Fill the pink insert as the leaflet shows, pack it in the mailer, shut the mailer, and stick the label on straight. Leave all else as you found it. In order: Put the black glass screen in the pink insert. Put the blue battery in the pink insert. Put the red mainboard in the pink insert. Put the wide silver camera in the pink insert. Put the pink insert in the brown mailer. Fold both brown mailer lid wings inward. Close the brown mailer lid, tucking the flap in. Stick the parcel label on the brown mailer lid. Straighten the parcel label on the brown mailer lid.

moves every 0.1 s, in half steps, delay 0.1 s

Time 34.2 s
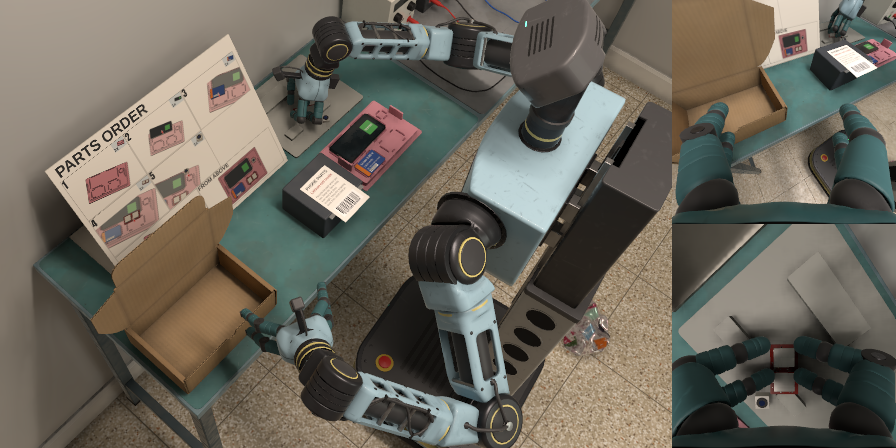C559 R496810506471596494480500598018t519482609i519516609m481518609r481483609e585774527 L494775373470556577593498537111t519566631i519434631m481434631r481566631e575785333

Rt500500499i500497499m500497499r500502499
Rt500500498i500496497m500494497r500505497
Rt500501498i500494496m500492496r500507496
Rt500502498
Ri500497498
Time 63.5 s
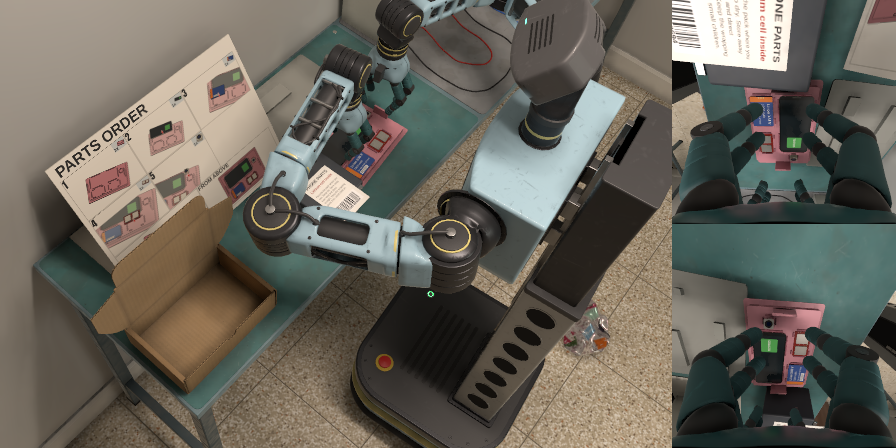C559 R539791501496600497588502453044t519470631i519530631m481530631r481470631e604749545 L519791471502600505417498556044t519530631i519470631m481470631r481530631e489749398

R502540501 L503540499502500501500
hold
R503508499
hold
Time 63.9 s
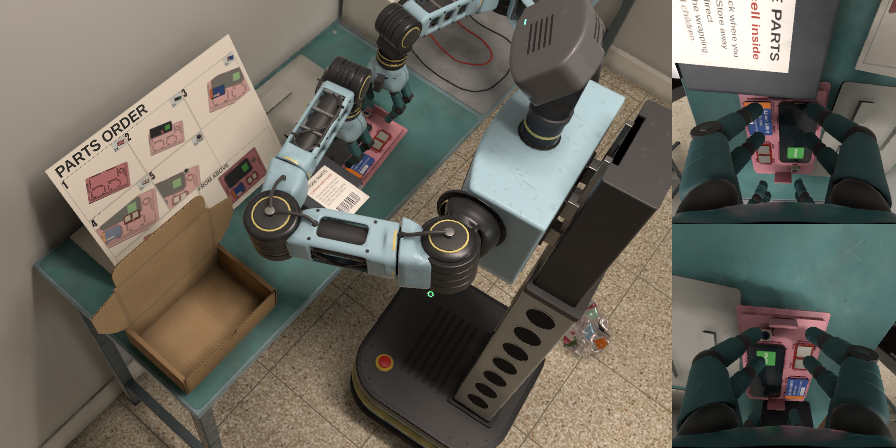C559 R540796501496600497588503453044t519470631i519530631m481530631r481470631e605751545 L519796472501600506417498556044t519530631i519470631m481470631r481530631e490750398

hold
hold
R501518498 L501510498
R501536498 L501520498
R501544498 L501528496
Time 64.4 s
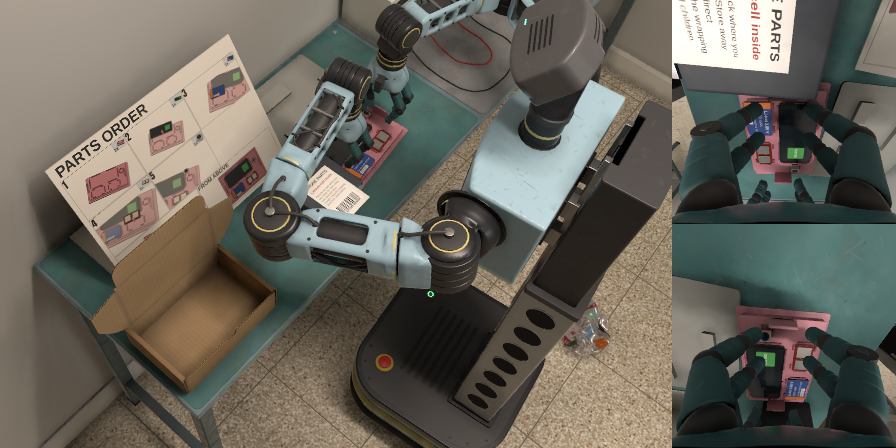C559 R540798501495600498588503453044t519470631i519530631m481530631r481470631e605752545 L519796471501600506417498556044t519530631i519470631m481470631r481530631e490751398

R503538499 L501530496502498501500
R504524501 L501530496
R505512504 L501528496
R506504506 L501520498
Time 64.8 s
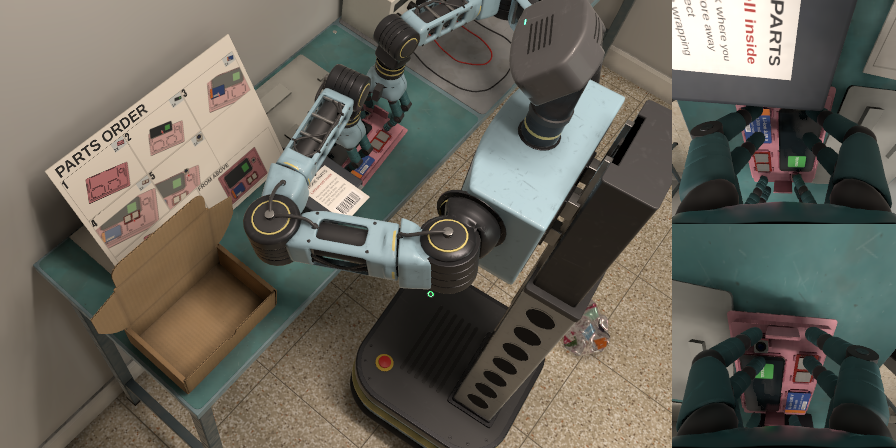C559 R540804501496600497588503453044t519470631i519530631m481530631r481470631e606754545 L519801471501600507417497555044t519530631i519470631m481470631r481530631e490753397

R506500506 L503512499
hold
hold
hold
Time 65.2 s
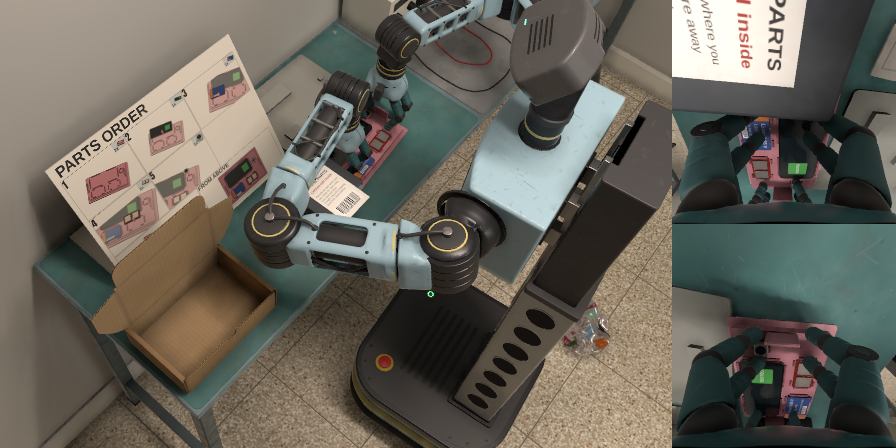C559 R541804503496600497588503453044t519470631i519530631m481530631r481470631e607754545 L519803471501600507417497555044t519530631i519470631m481470631r481530631e490754397

hold
R494496494500510500500
R489494488500520500500
R489492488500520500500
hold
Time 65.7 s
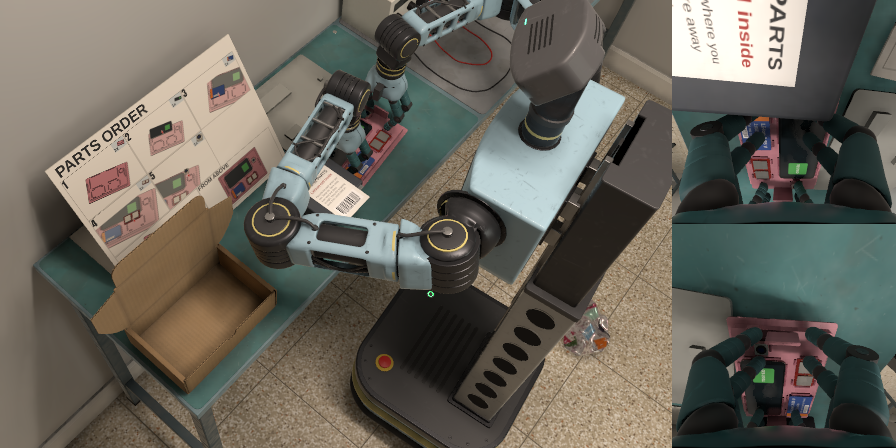C559 R540803502495600498585503448044t519470631i519530631m481530631r481470631e605754545 L519803471501600507417497555044t519530631i519470631m481470631r481530631e490754397

hold
hold
R501500498
hold
Rt500505500i500496500m500495500r500505500 Lt500495500i500505500m500505500r500495500
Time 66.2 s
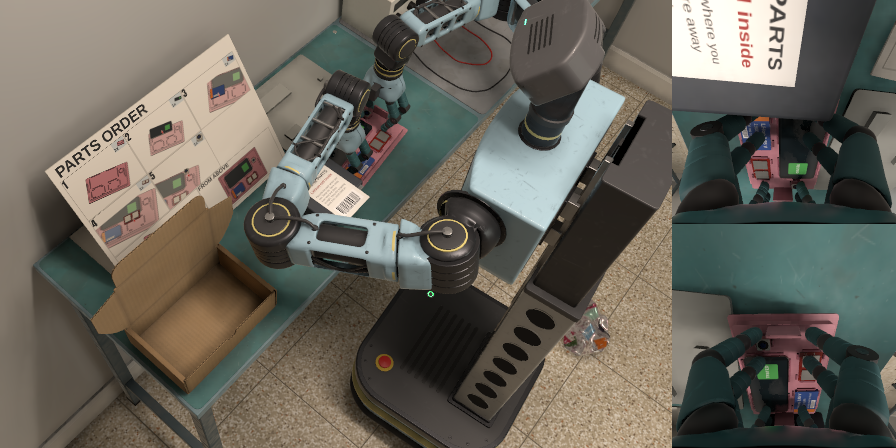C559 R539803501495600498583503445044t519470631i519530631m481530631r481470631e605754545 L519803471501600507417497555044t519530631i519470631m481470631r481530631e490754397

hold
Ri500496500m500495500 Li500505500
Rt500504500i500496500m500495500r500505500 Lt500496500i500505500m500505500r500496500
Rt500501500i500499500m500499500r500501500 Li500506498m500506499r500494499
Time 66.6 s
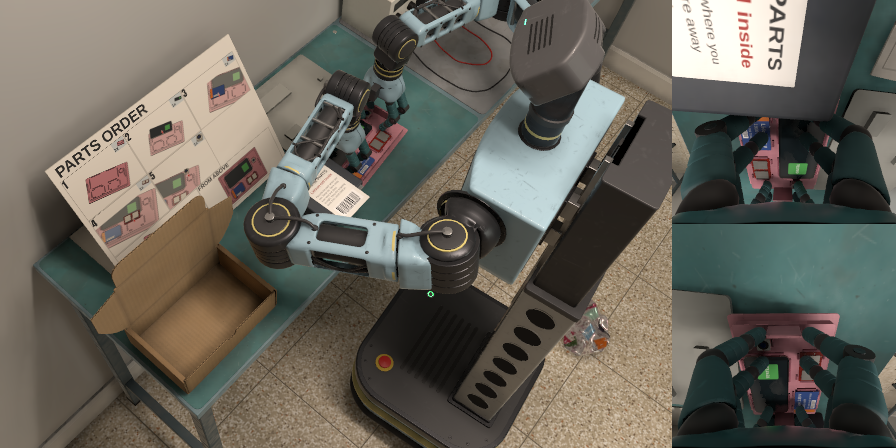C559 R539803501495600498583503445035t519475631i519526631m481525631r481475631e605754545 L519803471501600507417497555034t519525631i519475631m481475631r481525631e490754397

Rt500504499i500494499m500494498r500506499 Lt500491497i500515495m500514496r500486496
Rt500510497i500485496m500485495r500514496 Lt500485495i500524491m500521492r500478492
Rt500516495i500477492m500477492r500523492 Lm500519492
R502494501500502500500m500481492r500519492 L503494499t500485495i500524491m500513495
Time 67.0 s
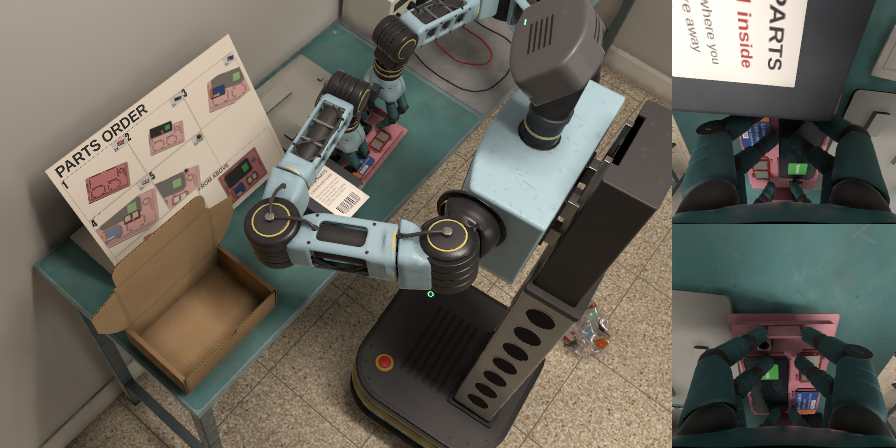C559 R539803501495600498583503445031t519477630i519524631m481512628r481487628e605754545 L519803471501600507417497555030t519523630i519477631m481493625r481507625e490754397

R503484503t500515496m500489496r500511496 L503484503498500499500t500488497i500520494m500501501r500499501
R504468506498502499500t500511497i500483495m500501501r500499501 L502468505t500491498i500515496m500496503r500504502
R502452507t500508499i500488497m500505503r500495503 L499450508496502499500t500493499i500512497m500493503r500506503
R499438508496500499500t500505499i500491498m500507503r500492503e493470502 L497434509t500494499i500509498m500492503r500508503
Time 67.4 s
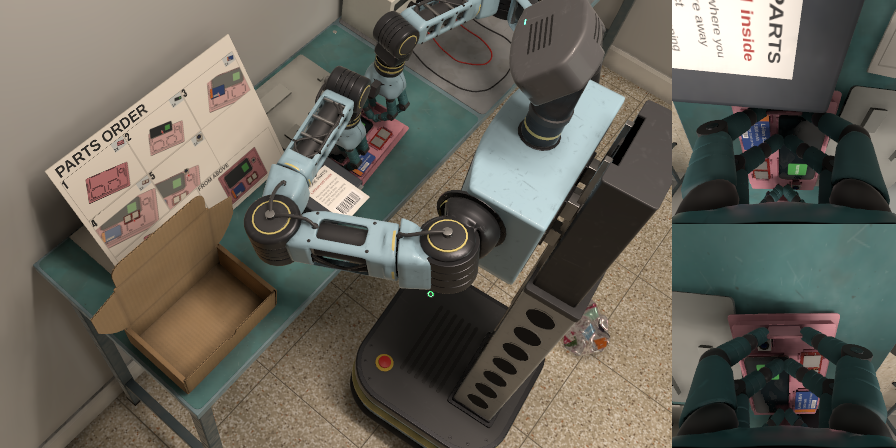C559 R539799502496600497583502444031t519477631i519524631m481507626r481492627e605753545 L519800472502600506417498555031t519524630i519476631m481491627r481509627e490752398

R495426509t500504499i500493498m500508503r500492503 L494424511497502497500t500496500i500507499m500492503r500508503
R492422512499500497500t500503499i500494499m500508502r500492502 L490422511i500506499m500493502r500507502
R485420514i500495499m500507502r500494502 L485420514t500497500i500505499m500494502r500506502
R480426516t500503500i500496500r500495502 L480426514t500498499i500505499m500495501r500505501
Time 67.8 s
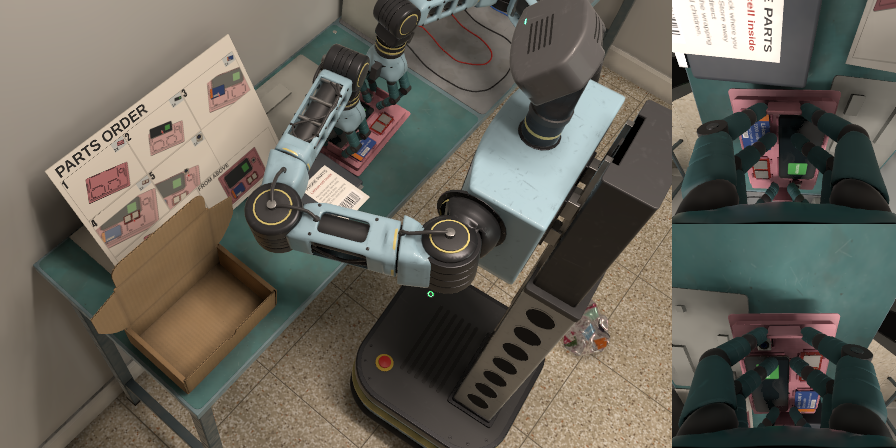C559 R538788504496600496583501444032t519476631i519525631m481516629r481483629e603748546 L517788474503600505417500556032t519524631i519476631m481483630r481517630e490747401

R477432518i500496499r500497501 L478432516i500504499m500496501r500504501
R480448514i500494499m500500501r500499500 L480448514
R487468508500500500500i500494499m500500501 L487468508t500496499i500507498m500501499r500499499
Ri500495499m500501500r500499500 Lt500492499i500512497m500507498r500493498
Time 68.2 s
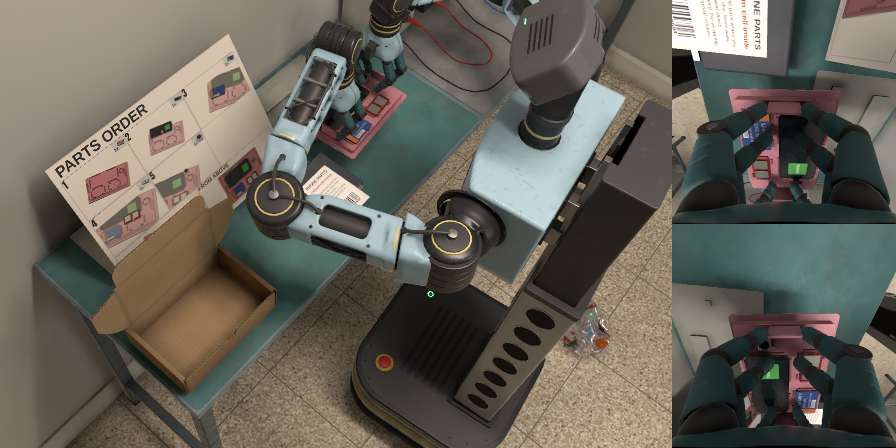C559 R534779507497600496583500444032t519476631i519525631m481518630r481481630e600744545 L514779477503600504417500556032t519524631i519476631m481479630r481520630e490743404

Rt500502499i500496499m500502500 Lt500489497i500517495m500512496r500488496
Ri500497499r500498500 Lt500489497i500517495
Lt500491498i500515496m500505499r500495499
Ri500496499 Lt500495499i500510498m500496502r500504502
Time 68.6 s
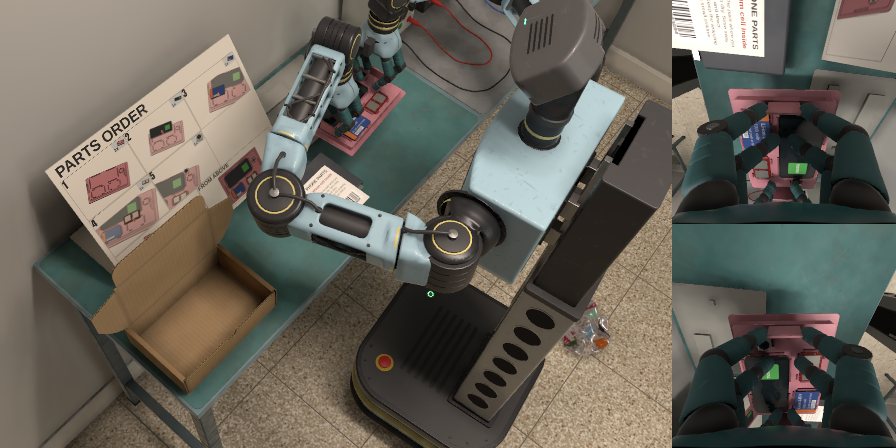C559 R534778507497600496583500444033t519476631i519525631m481520630r481480630e600744545 L514778477503600504417500556030t519523631i519476631m481490627r481510627e490743404

Rt500505499i500491498m500496499r500504499 Lt500496499i500508498m500493502r500508502 B499504500
Rt500507498i500488497m500493498r500507498 Lt500497499i500506498m500492502r500508502 B497511499
Rt500508498i500487497m500492498r500508498 Li500505499m500493502r500506502 B495520497
Rt500507498i500489497m500495499r500505499 Lt500498500r500505502 B493529496
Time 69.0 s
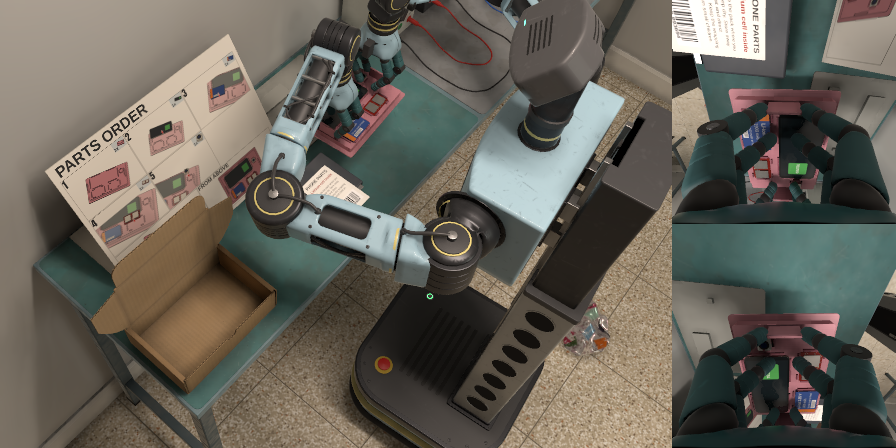C559 R533779504497600495583500444031t519477631i519524631m481515629r481485629e599744541 L513778474503600504417500556032t519524631i519476631m481482630r481518629e489743400

Rt500505499i500492498m500501500r500500501 Lt500496499i500507498m500499500r500501500 B491537496
Rt500504499i500494498m500504501r500496501 Lt500494499i500510498m500503499r500497499 B489544495
Rt500503500i500495499m500505502r500495502 B487550494
Rt500502500i500496499m500505501r500495501 Lm500504499 B486557493
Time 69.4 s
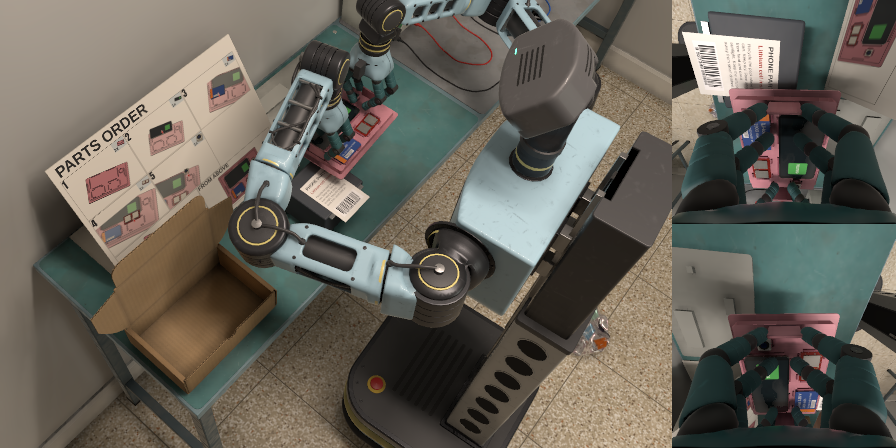C559 R528778488497600496582500442032t519477631i519525631m481516630r481484630e595744524 L507778458503600504418500558031t519524631i519476632m481483630r481517630e483743385

Rm500504501r500496501 Lm500502500 B484562493
Ri500497499 L499498496t500495499i500508498m500499500r500501500 B483566492
Rr500498500 Lt500496499i500506498m500497501r500503501 B483569492
Lt500497499m500496501 B483571492
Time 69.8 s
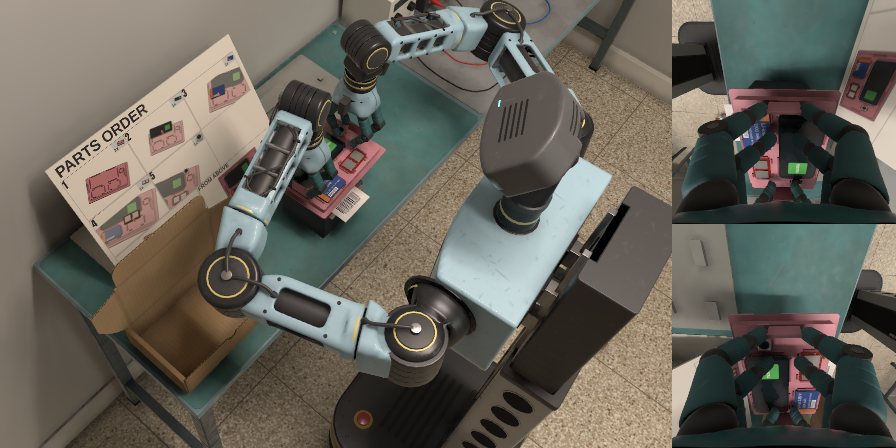C559 R520778463497600496581500441033t519476631i519525631m481519630r481480630e587744499 L499778434503600504420500559032t519524631i519476632m481483630r481517629e472743362

Ri500495499r500501500 Li500505499m500496501r500503501 B482573492
R501498498t500503499i500494499m500498500 Li500504499r500503501 B482573491
Rt500504499i500493499r500503500 Lt500496499i500507498m500501500r500499500 B482572491
Lt500494499i500510498m500504499r500496499 B482570492
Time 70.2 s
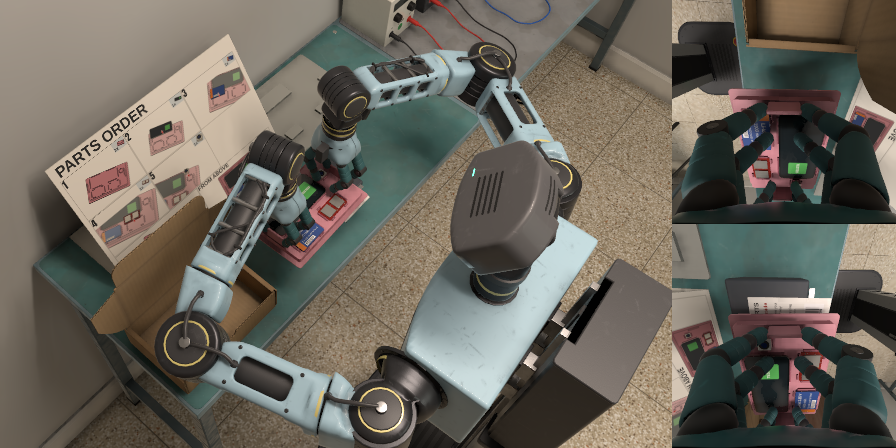C559 R510778437497600496579500439032t519476631i519525631m481519630r481481630e579744470 L488778408503600504421500561032t519524631i519476631m481480630r481520630e460743337

Rt500503499i500494499r500501500 Lt500493498i500512497m500506498r500494498 B483567493
Ri500495499m500501500r500499500 Li500511497 B485563493
Ri500496499m500502500r500498500 Lt500494499i500509498m500501500r500499500 B486558493
Rt500502500i500497499r500497500 Lt500496499i500507498m500498501r500503501 B487552494
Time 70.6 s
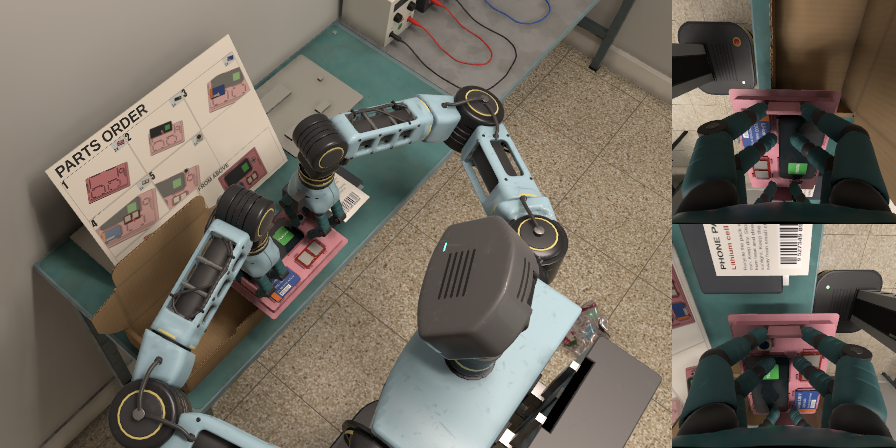C559 R501778413497600496578500437032t519476631i519525631m481518630r481481630e570744446 L478778385504600504422500563031t519524631i519476631m481485629r481515629e449743314

Rm500502500 Li500506498m500496501r500504501 B488545495
Rt500503500i500494499m500499500r500501500 Lt500497500i500505499m500496501r500504501 B490538495
Rt500504499i500493498m500497499r500503499 Li500505499m500496501r500504501 B492531496
Li500506499m500498501r500502501 B495523497
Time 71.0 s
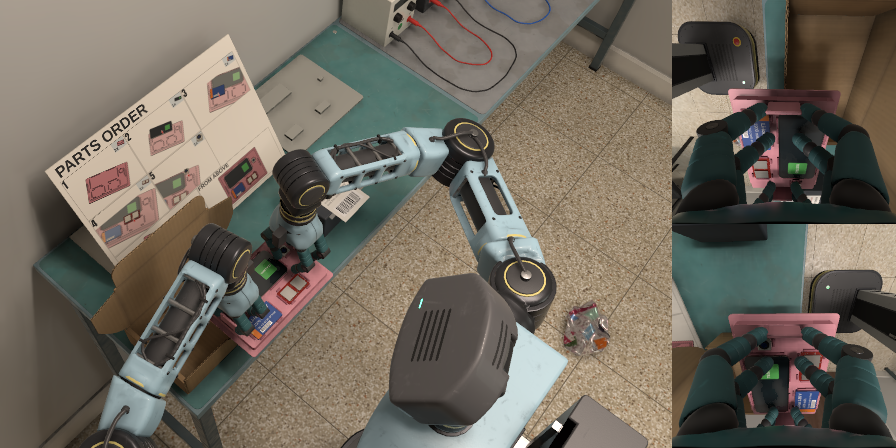C559 R495778398497600496577500436032t519476631i519525631m481519630r481481630e565744430 L472778371504600504423500564032t519524631i519475631m481481630r481519630e442743300

Ri500494499m500499500r500501500 Lt500496499i500507499m500499500r500501500 B497514499
Rt500503499i500495499m500501500r500499500 Li500506499
Ri500496500m500502501r500498501 Lt500497499i500505499
Rt500502500m500502501r500498501 Lm500499500r500501500
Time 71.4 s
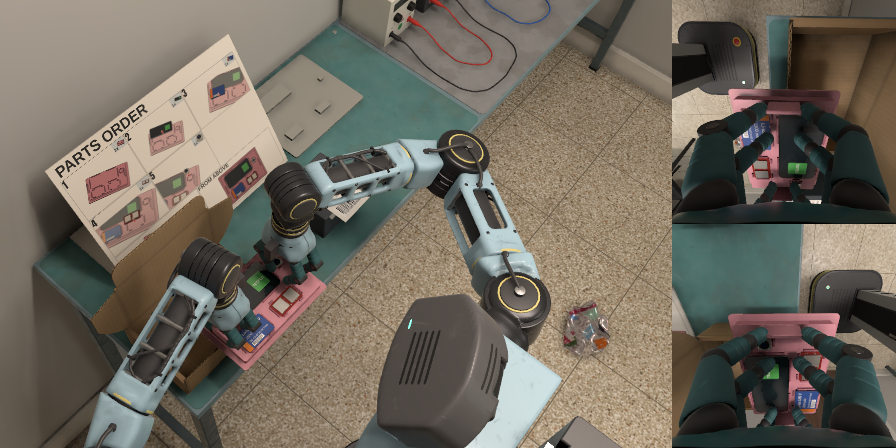C559 R494778395497600496577500436032t519476631i519525631m481518630r481481630e564744427 L471778368504600504423500564032t519524631i519475632m481480630r481520630e440743297

Ri500496499
Ri500495499 Lt500496499i500506498m500501500r500499500
Ri500496499 Lt500495499i500508498m500503500r500497500
Ri500497499m500501500r500499500 Li500509497m500503499r500497499
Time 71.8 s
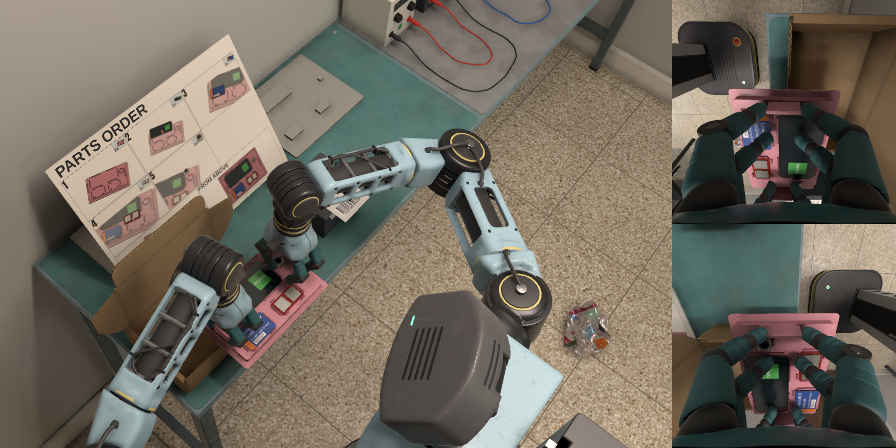C559 R494778396497600496577500436033t519476632i519525631m481519631r481480631e564744427 L471778368504600504423500564032t519524631i519476631m481481630r481519630e440743297

Li500509498m500503499r500497499
Li500507498m500501500r500499500
Rt500502499m500501500r500499500 Lt500496499i500506499m500498501r500501501
Ri500497499 Lt500497499i500505499r500503501
Lm500497500
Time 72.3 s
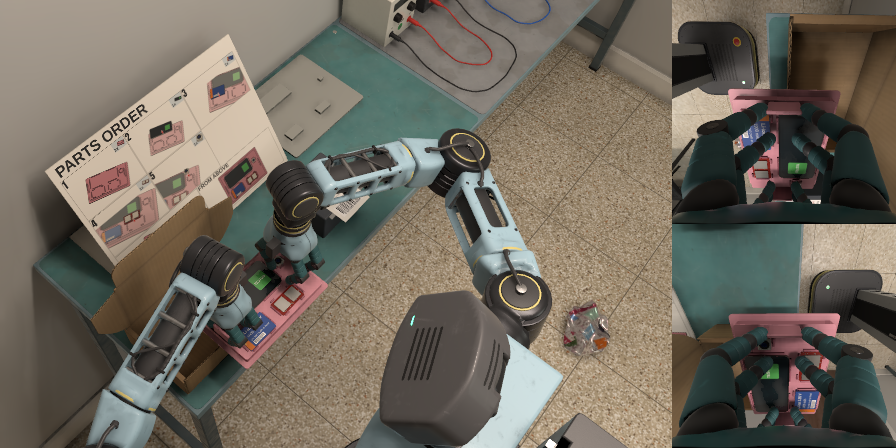C559 R494778396497600496577500436033t519476631i519525631m481520631r481479631e564744427 L471778368504600504423500564032t519524631i519476631m481482630r481518630e440743297

Ri500496500m500499500r500501500 Li500504499m500497500r500503500
Rt500505499i500492498m500495499r500505499
R485502495t500506499i500490498m500493498r500507498 L485502495t500496499i500507498m500502499r500498499
R461506491 L461506491t500493498i500512497m500506498r500494498
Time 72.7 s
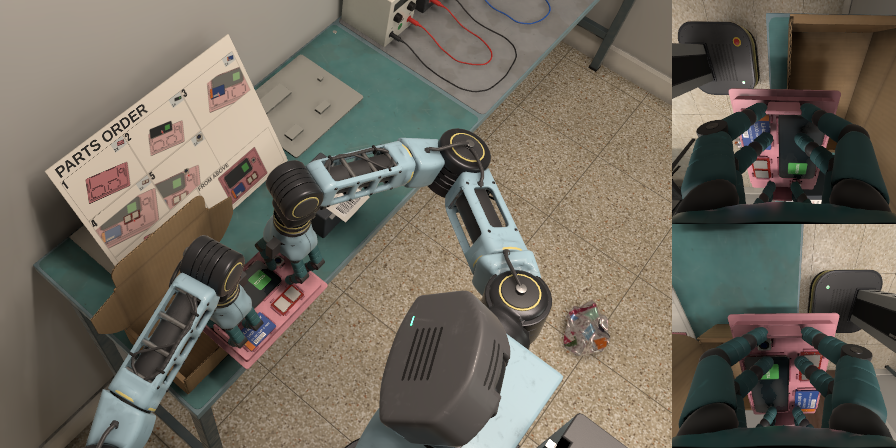C559 R494778396497600496577500436032t519477631i519525631m481517630r481482630e563744427 L471778368503600504423500564032t519524631i519475631m481479630r481520630e440743297

R435510486500498500500t500505499i500492498m500498499r500502499 L437510487500498500500t500491498i500515496m500509498r500491498
R419514485t500504499i500494498m500502500r500498500 L421514484m500508498r500492498
R412514485t500503499i500495499m500503501r500497501 L415516483t500492498i500513496m500504499r500496499
R413516487m500504501r500496501 L415516483t500494498i500511497m500499500r500501500
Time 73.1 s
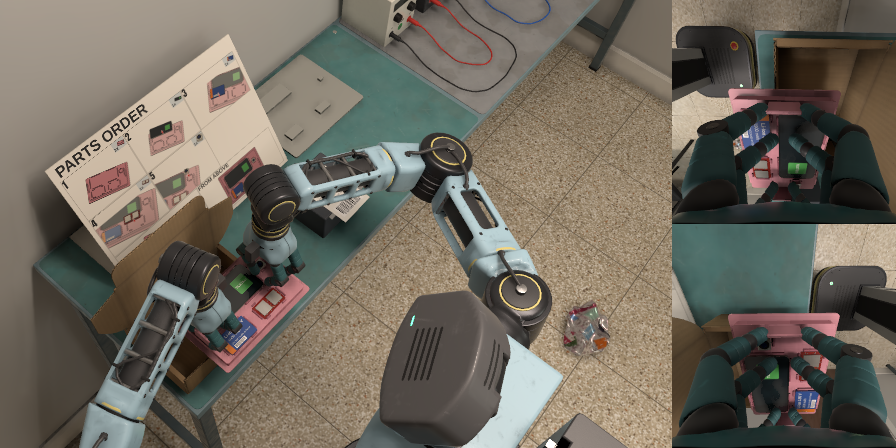C559 R482780394497600496577499437032t519477631i519525631m481516629r481483629e553744424 L460780366504600504423500564031t519523631i519476631m481488628r481512628e438744292

R422518494501498503500t500502500i500496499 L422518492499498502500t500495499i500508498m500496501r500504501
R432520506m500503501r500497501 L432520506t500496500i500507499m500494502r500506502
R451518513 L451518513t500497500i500506499m500494502r500506502
Rm500501500 L471510511i500505499
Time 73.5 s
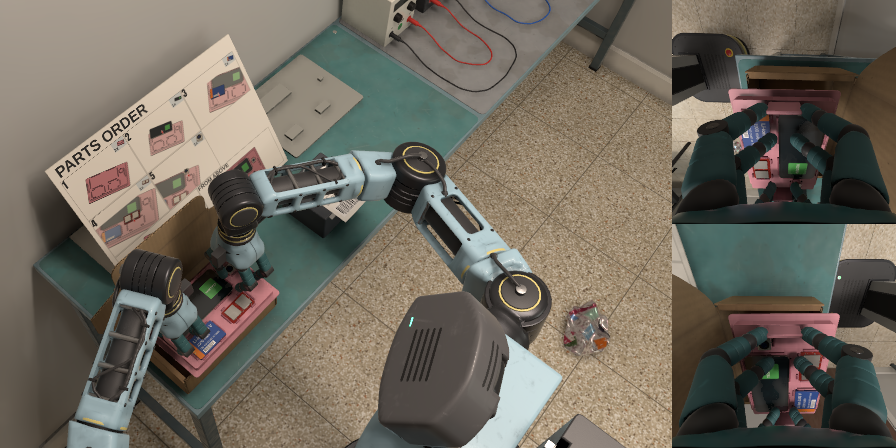C559 R471784394497600496578500437033t519476632i519525631m481519631r481480631e544745419 L448784366504600504422501563032t519524631i519476632m481483630r481517630e438745290

R489504507 Lt500497499i500505499m500496501r500504501
Ri500497499m500501500 Li500504499
L503498499502500501500t500498499
hold
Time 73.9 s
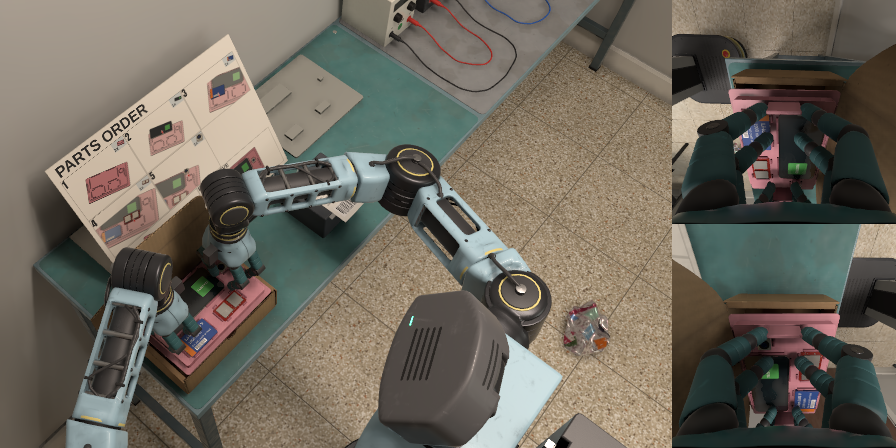C559 R469784395496600496578500437033t519476632i519525631m481520630r481480631e543745418 L446784367503600504422500563032t519524631i519475632m481480630r481520631e438745290

Ri500497500r500499500 Lt500496499i500507498m500502499r500499499
R501502498t500502499 L501500498t500493498i500511497m500506498r500495498
R500508500500502500500 L497506501t500492498i500512497m500507498r500493498
R497516503 L494516504500502500500t500492498i500513496m500507498r500493498
R497526503i500495499r500501500 L494526504m500504499
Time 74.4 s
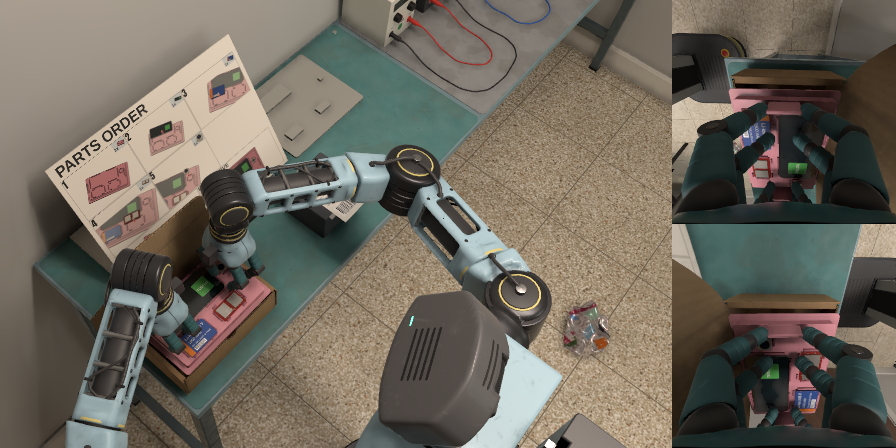C559 R469785395496600496578500437033t519477631i519526632m481520631r481479631e543745418 L446785367503600504422500563031t519524631i519476631m481484629r481516629e438746290

R497534501t500504499i500492498m500497499r500503499 L497536503t500493499i500511497m500501500r500499500
R500546500t500505499i500491498m500495499r500505499 L499546502t500495499i500509498m500497501r500503501
R503556499 L503556499i500507499m500495502r500505502
R503562499 L503562499t500496499i500506499m500495502r500505502
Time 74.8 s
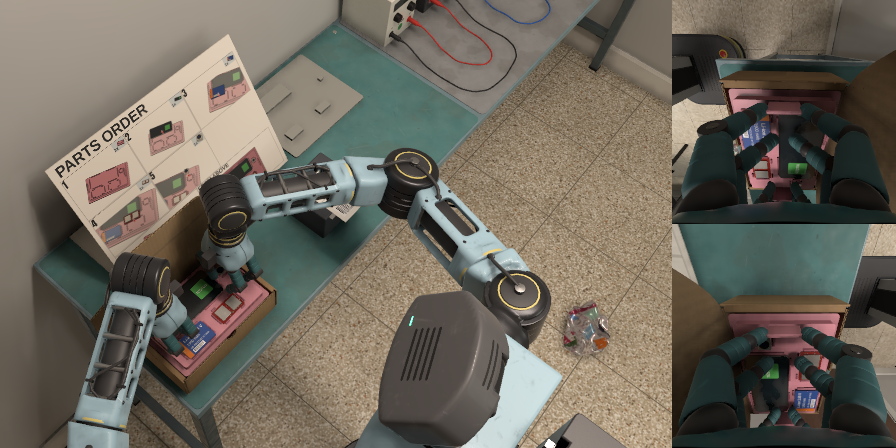C559 R468790396497600496577500437032t519477631i519525631m481518630r481481630e543747418 L445790368504600504423500564031t518524631i519476631m481486628r481514629e438748290

R503562499t500504499i500494498m500501500r500500499 L503562499t500497499i500505499m500495501r500505501
R503552499t500503499r500498500 L503552499t500498500m500496501
R503540499t500503500i500496499m500503501e501512498 L503540499i499504499e501510498
R503524499t500502500m500503501r500497501 Lt500497499i499506498m500499500
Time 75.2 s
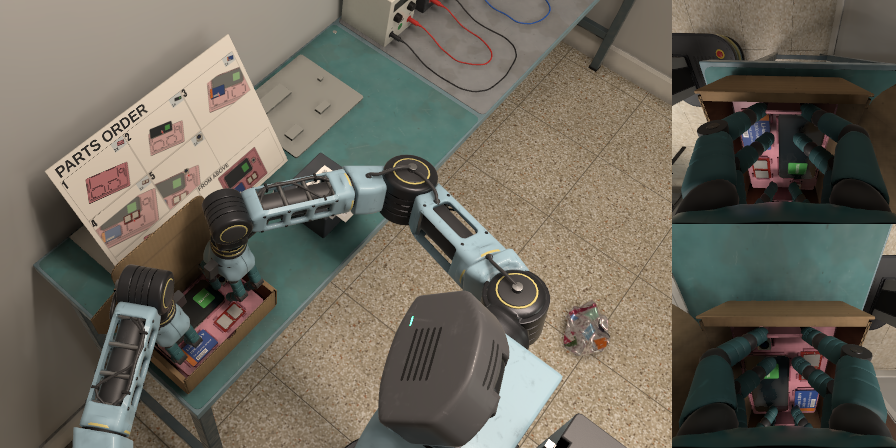C559 R468800396497600496577500437032t519476631i519525631m481517630r481482630e544752418 L445800368504600504423500564032t518524631i519475632m481480630r481520630e438752289

Rt500503500m500502501r500498501 Lt500495499i499508498m500502500r500498500
Rm500501500 L501502498
Rt500503499 Lt500494499i499509498m500504499r500496499
Ri500496499m500501500r500499500
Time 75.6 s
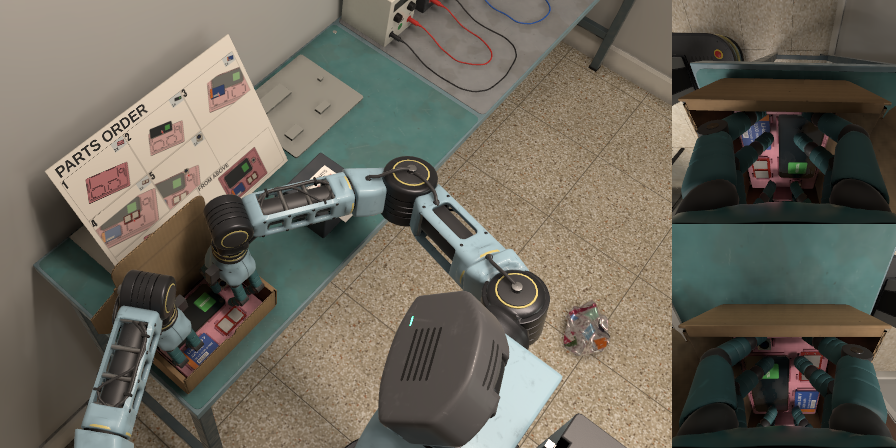C559 R468803396496600496577500437032t519476632i519525631m481519631r481480631e544752418 L445803368504600504423500564032t518524631i519476631m481481630r481519630e438752289

Rt500502499i500497499 Lt500495499i499507499m500501500r500499500
Rt500501500i500499500 Lt500498499i500503499m500499500r500501500
Rt500500501i500501500 Lt500501500i500500499
Rt500497500i500502500m500502500r500498500 Lt500503500i500498500m500496501r500504501
Rt500496500i500504500m500504500r500496500 Lt500505500i500496500m500494500r500506500
Rt500492499i500508500m500510500r500491500 Lt500508500i500492500m500488501r500511501
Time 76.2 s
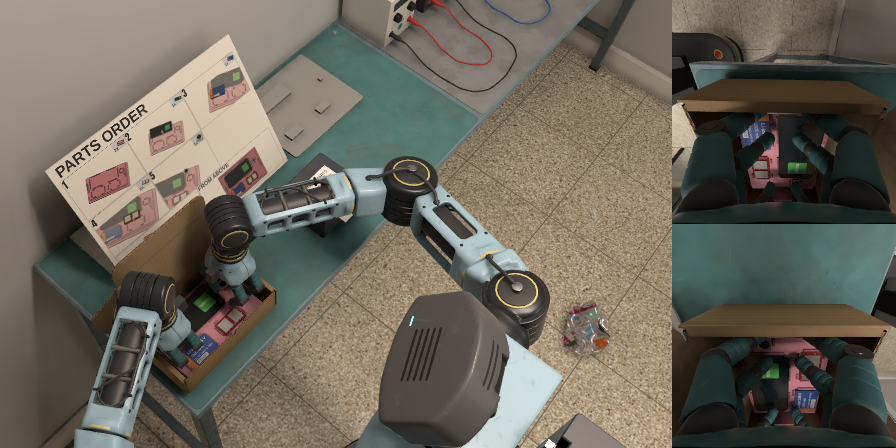C559 R468803396496600496577500437037t519474632i519527631m481521631r481478631e544752418 L445803368504600504423500564036t518527631i519474631m481480630r481520630e438752289

Rt500494500i500505500 Lt500505500i500495500r500510501
Rt500497500i500502500m500507501r500493501 Lr500508501
Rm500504500r500496500
Lm500498500
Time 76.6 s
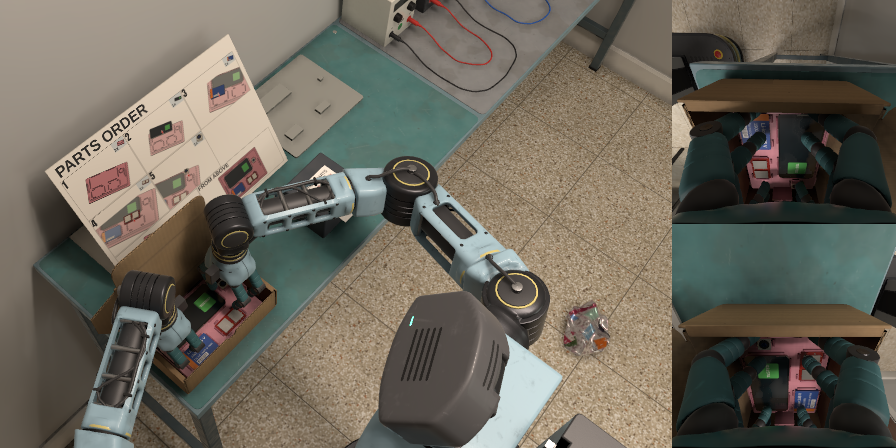C559 R468803396496600496577500437047t519469631i519532631m481530631r481470631e544752418 L445803368504600504423500564046t518531631i519469631m481470631r481530631e438752289

Rr500499500
Lr500501500
Lm500499500
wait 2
L503498499
R501492498e496492499 L503492499e501494503
R501480498e496480499 L503480499e501482503
R503464499e496466499 L503464499e501468503
R503450499e498454499 L501450498e501456503
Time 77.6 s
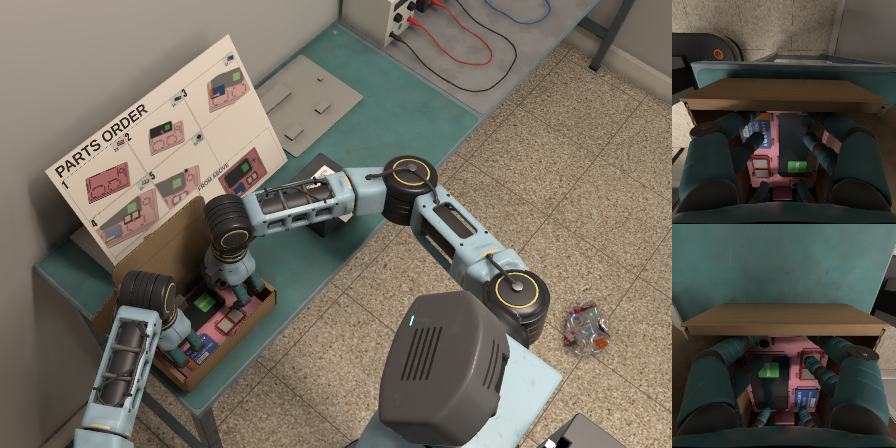C559 R468801396496600496577500437046t519469631i519531631m481531631r481469631e544750418 L445801368504600504423500564046t518531631i519469631m481469631r481531631e438750289

R503436499e496446499 L501436498e501446503
R503434499e496442499 L501434498e501442503
R503434499e496440499 L503434499e501440504
R503440499e496444499 L503440499e501442503
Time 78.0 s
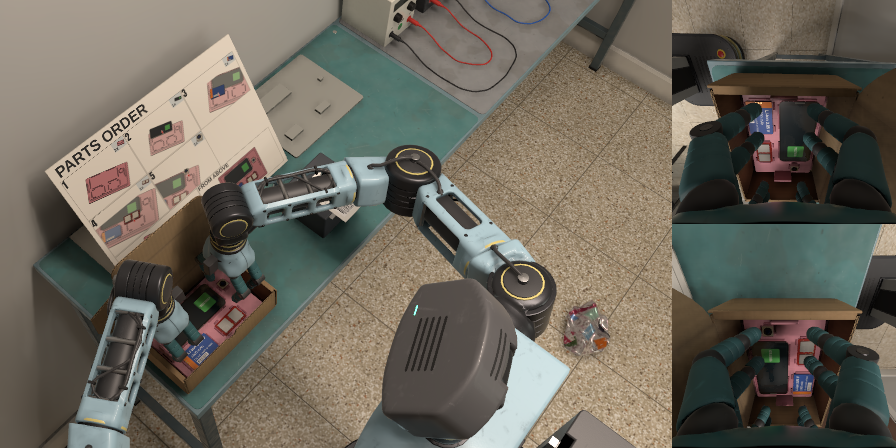C559 R468792396496600496577500437046t519469631i519531631m481531631r481469631e544741418 L445792368504600504423500564046t518531631i519469631m481469631r481531631e438741289

R503442499e496444499 L503442499e501444503
R503444499e496444499 L501442498e501444503
R501446498e496444499 L501444498e501446503
R501448498e497448497 L501448498e501448503
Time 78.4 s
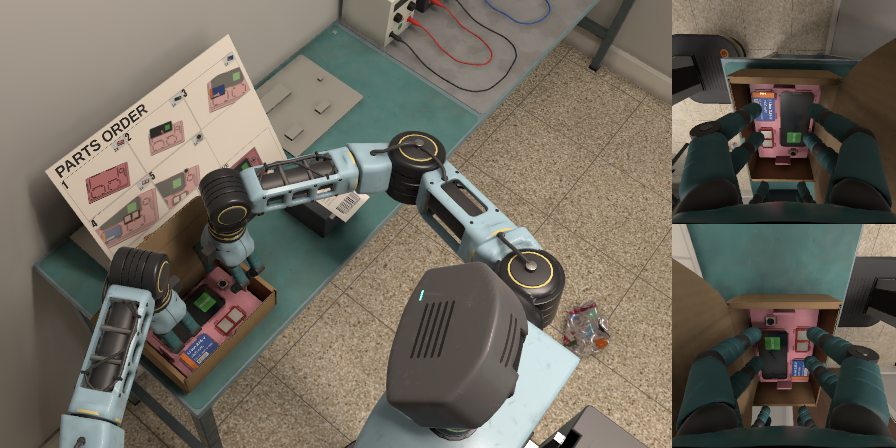C559 R468782396496600496577500437046t519469631i519531631m481531631r481469631e544732418 L445782368504600504423500564046t518531631i519469631m481469631r481531631e438732289

R503444499e497446497 L503444499e501444503
R503440499e496442499 L503440499e501442503
R503440499e498442499 L503440499e501442503
R503440499e496442499 L503442499e501444503
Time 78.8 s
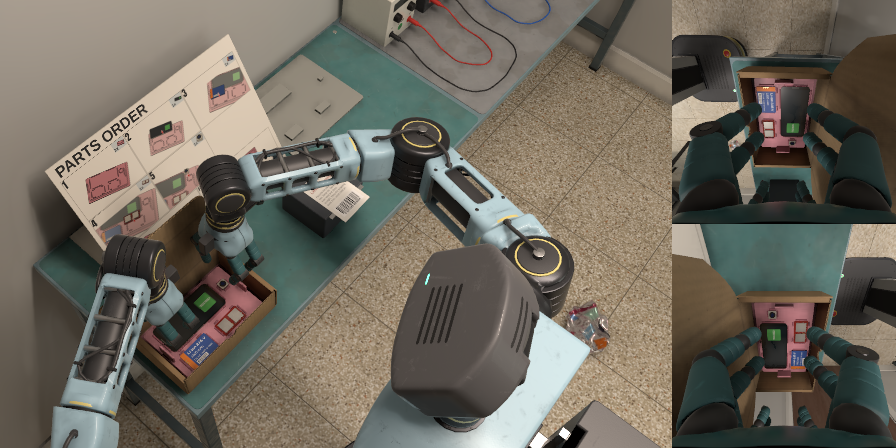C559 R468774396496600496577500437046t519469631i519531631m481531631r481469631e544723418 L445774368504600504423500564046t518531631i519469631m481469631r481531631e438723289

R503442499e496444499 L501444498e501444503
R503444499e496444499 L501444498e501444503
R503446499e497446497 L503446499e501446503
R503456499e497448497 L503454499e501448503
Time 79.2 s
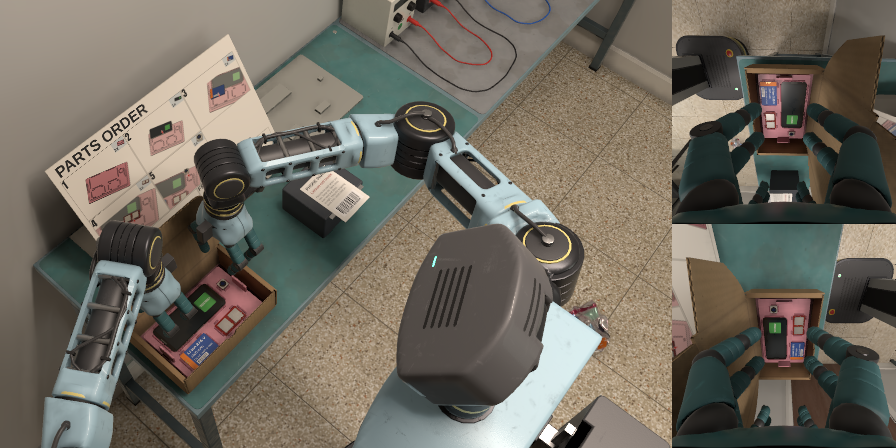C559 R468765396496600496577500437046t519469631i519531631m481531631r481469631e544714418 L445765368504600504423500564046t518531631i519469631m481469631r481531631e438714289

R503468499e497462497 L503468499e501462503
hold
hold
R500496500
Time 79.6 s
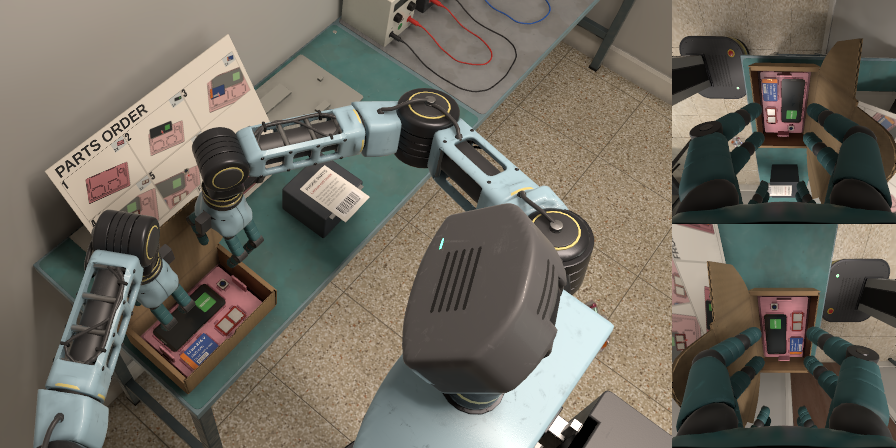C559 R469760396497600496577500437046t519469631i519531631m481531631r481469631e544710418 L445760368504600504423500564046t518531631i519469631m481469631r481531631e438709289

hold
hold
hold
R513500524490502509500t500504500i500496500m500497500r500503500 L478500484511500493500t500496500i500504500m500503500r500496500
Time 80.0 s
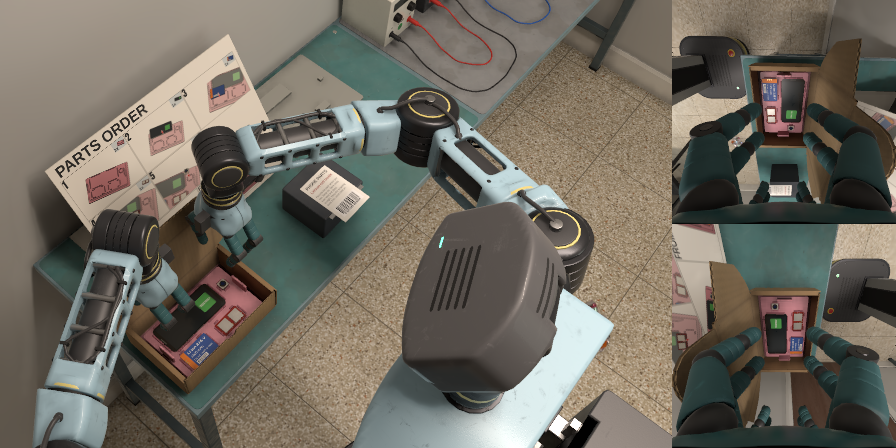C559 R468760396496600496577500437046t519469631i519531631m481531631r481469631e544709418 L445760368504600504423500564046t518531631i519469631m481469631r481531631e438709289

R522502552480502516500t500506500i500494500m500495500r500505500 L451500470520502484500t500494500i500505500m500505500r500495500
R523496586471502524500t500506499i500492499m500492499r500508499 L416496463529502476500t500495499i500508499m500508499r500492499
R516488609470502526500t500505499i500496500m500496500r500504500 L393488467530502474500t500496500i500505500m500504500r500496500
R499484620473502523500t500506500i500495500m500496500r500505500 L379484482527500477500t500495500i500506500m500505500r500495500
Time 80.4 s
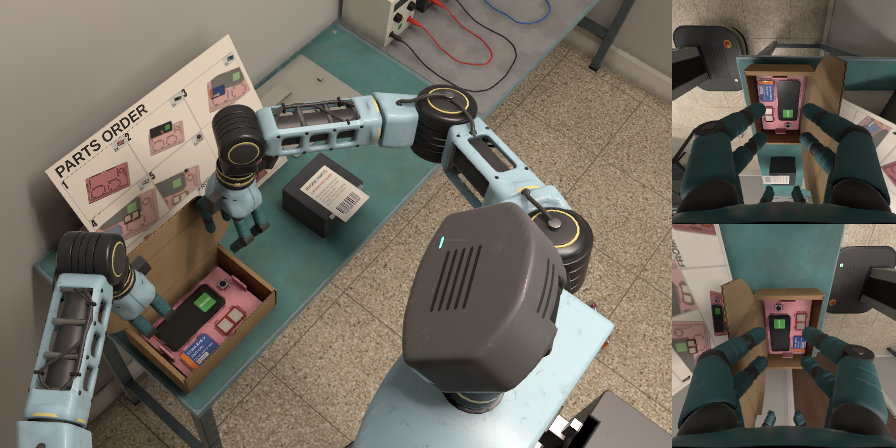C559 R471760406486598484577500436034t519475631i519525631m481525630r481475631e554712423 L435760364514598516424500565034t518526631i519475631m481475631r481525631e436711279

R484486615479502518500i500496500m500496500r500504500 L382486498523500482500i500505500m500504500r500496500
R477512581487500513500i500496500r500504500 L416512509t500495500m500504500r500496500
R476540540493500508500t500502500m500498500 L458540517t500495499i500508498m500507499r500493499
R479560506t500508497i500488497m500489497r500511497 L492558518t500489497i500517494m500516495r500484495
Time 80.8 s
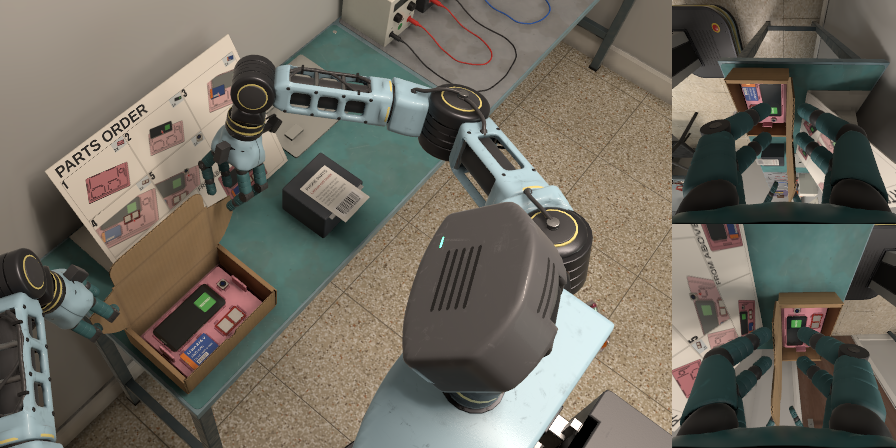C559 R467760421479594474577500436025t519480631i519521631m481522631r481479631e555713423 L420760365522594525424501565023t518520631i519480631m481479631r481520631e437713279

R485560488t500500499i500499500m500498500r500501500 L509560516502500501500t500498499i500504499m500503499r500497499
R492544487t500499501m500500501 L511544510t500503501i500495501m500497501r500504501
Rt500496501
R500508494r500498501 L506508502t500503501i500493502
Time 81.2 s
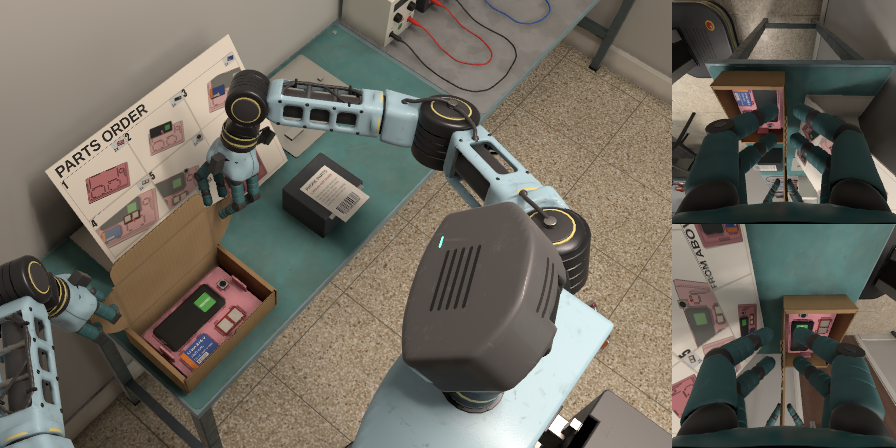C559 R465768420478594474576500436022t519480631i519519631m481519631r481481630e553716421 L421768367523594526424500565020t518519631i519483630m481482630r481518630e438716281

hold
hold
hold
Rt500504500i500496500m500495500r500505500 Lt500496500i500504500m500504500r500496500
hold
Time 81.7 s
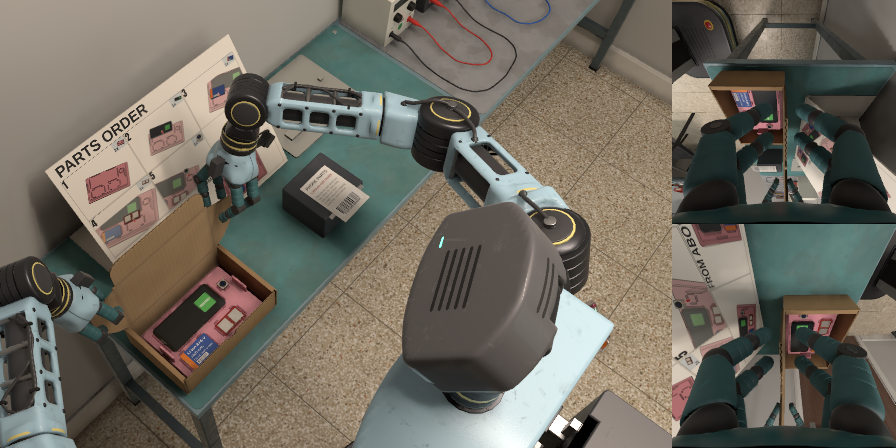C559 R465769419478594474576500436023t519480631i519520631m481520631r481480631e553717421 L421769367522594526424500565023t518520631i519480631m481481631r481520631e438716281

Ri500496500m500495500r500505500 Lt500496500i500505500r500496500
Rt500504500i500496500m500495500r500505500 Lt500496500i500505500m500504500r500496500
Rt500504500i500496500m500495500r500505500 Lt500496500i500504500m500504500r500496500
Rt500504500i500496500m500495500r500505500 Lt500496500i500505500m500504500r500496500
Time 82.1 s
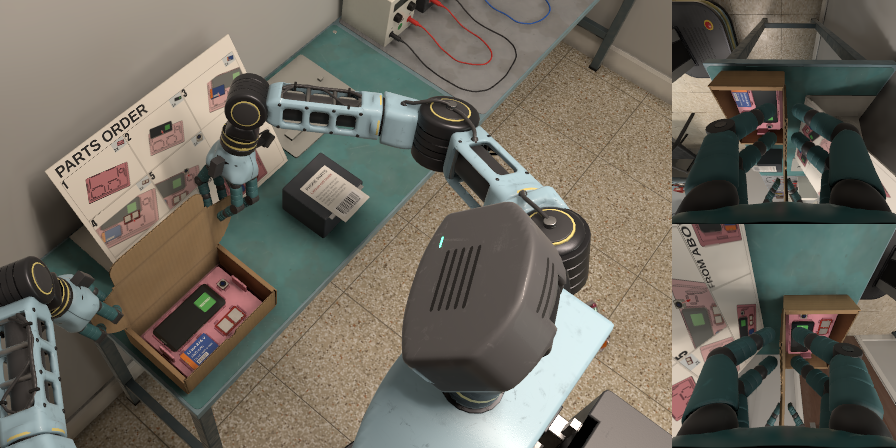C559 R465769419478594474576500435014t519485631i519515631m481514631r481486631e553716421 L421769367522594526424500565012t518515631i519486631m481485631r481515631e438716281

Rt500504500i500496500m500495500r500505500 Lt500496500i500505500m500504500r500496500
Rt500504500i500496500m500495500r500505500 Lt500496500m500504500r500496500
Rt500504500i500496500m500495500r500505500 Lt500496500i500505500m500504500r500496500
Rt500504500i500496500m500495500r500505500 Lt500496500i500505500m500504500r500496500
